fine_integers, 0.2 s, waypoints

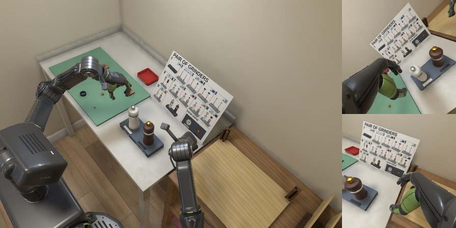R 539 -71 194, -5 41 -91, 100 6 -2, 64, tips 15 8 124, 24 87 126, 6 88 125, -10 40 66, -21 39 59. L 483 267 243, -1 1 -100, -99 16 1, 47, tips 15 -15 124, 24 -76 126, 6 -78 125, -10 -40 66, -21 -39 60. Base. Camera 82 -447 1113, 46 44 -78, 75 -65 7
53912,-7089,19357,-19154,-20348,-3861,6403,1520,805,12439,2400,8655,12560,606,8761,12536,-979,4027,6600,-2104,3896,5943,48313,26737,24289,20336,-23898,-161,4677,1512,-1538,12444,2388,-7642,12574,581,-7788,12540,-975,-4004,6616,-2088,-3892,5987,0,0,0

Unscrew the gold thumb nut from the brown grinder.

53719,-4722,18991,-17925,-19512,-5221,6692,1521,560,12437,2311,8794,12558,609,8705,12534,-986,4027,6608,-2075,3888,5937,49109,23306,24544,18300,-25479,-14,3627,1514,-2164,12442,2396,-7274,12566,583,-7366,12535,-978,-4007,6678,-2146,-3881,6029,-8,19,0
